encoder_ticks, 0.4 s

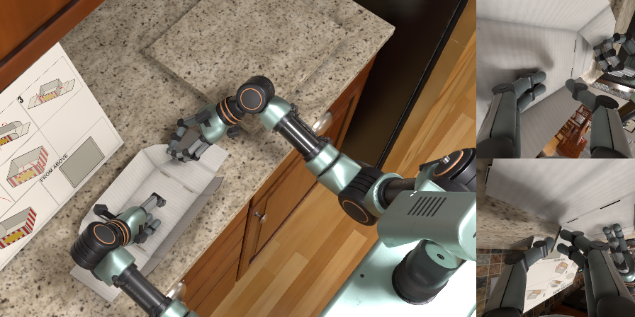R joints 21 4 87 44 -78 -140, 625 -115 967, 43 63 -65, -80 60 4, 5, tips 0 -10 146, 12 15 148, -12 9 146. L joints 25 -6 78 42 -96 103, 557 24 947, 4 -74 -68, 3 -68 74, 30, tips 0 24 145, 12 -22 146, -12 -23 147. Torso joints 788. Base. Camera 86 456 2425, 25 -39 -89, -77 -63 6
2291,2091,3033,2545,1161,452,5,0,-10,146,12,15,148,-12,9,146,2336,1983,2935,2530,957,3216,30,0,24,145,12,-22,146,-12,-23,147,788,0,0,2048

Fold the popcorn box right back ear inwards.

2423,2106,2953,2501,982,704,31,0,-25,146,12,24,147,-12,22,147,2335,1989,2917,2540,971,3204,40,0,24,145,12,-32,148,-12,-34,148,787,0,0,2048
